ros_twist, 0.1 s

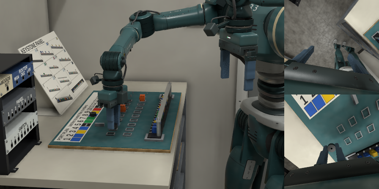R 518 -89 954, 2 0 -100, -71 -70 -1, 24. L 292 297 1180, 0 0 -100, 0 -100 0, 110. Base. Camera 837 1287 1487, -28 -91 -30, -96 30 -2

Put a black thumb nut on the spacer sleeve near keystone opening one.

right_twist: {linear: {x: -0.253, y: 0.042, z: 0.097}, angular: {x: 0.00, y: 0.00, z: 0.00}}
right_gripper: {position: 0.000}
left_twist: {linear: {x: 0.000, y: 0.000, z: 0.000}, angular: {x: 0.00, y: 0.00, z: 0.00}}
left_gripper: {position: 0.110}
cmd_vel: {linear: {x: 0.000, y: 0.000}, angular: {z: 0.00}}
